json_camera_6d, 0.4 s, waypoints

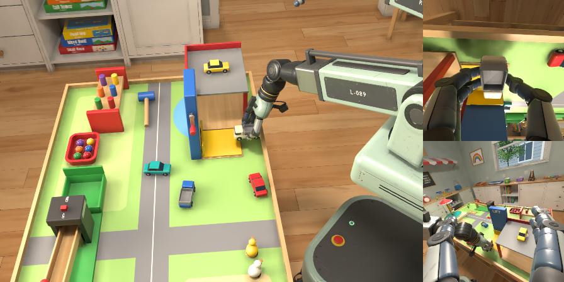R 204 -426 1295, -80 52 -29, -55 -47 68, 126, tips 0 -75 146, 12 74 147, -12 74 147. L 119 -32 1409, -31 69 65, 5 70 -72, 34, tips 0 26 145, 12 -26 146, -12 -26 146. Camera 1681, -4 -70 -71
{"right": {"position": [0.204, -0.426, 1.295], "rotation": [-0.223, -0.708, -0.671, -0.554, -0.474, 0.684], "gripper": 0.126, "thumb": [0.000, -0.075, 0.146], "index": [0.012, 0.074, 0.147], "middle": [-0.012, 0.074, 0.147]}, "left": {"position": [0.119, -0.032, 1.409], "rotation": [0.949, 0.190, 0.253, 0.052, 0.697, -0.715], "gripper": 0.034, "thumb": [0.000, 0.026, 0.145], "index": [0.012, -0.026, 0.146], "middle": [-0.012, -0.026, 0.146]}}

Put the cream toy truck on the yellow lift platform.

{"right": {"position": [0.204, -0.426, 1.295], "rotation": [-0.223, -0.707, -0.671, -0.555, -0.474, 0.684], "gripper": 0.126, "thumb": [0.000, -0.075, 0.146], "index": [0.012, 0.074, 0.147], "middle": [-0.012, 0.074, 0.147]}, "left": {"position": [0.092, -0.025, 1.430], "rotation": [0.949, 0.190, 0.253, 0.051, 0.697, -0.715], "gripper": 0.020, "thumb": [0.000, 0.017, 0.143], "index": [0.012, -0.018, 0.144], "middle": [-0.012, -0.018, 0.145]}}
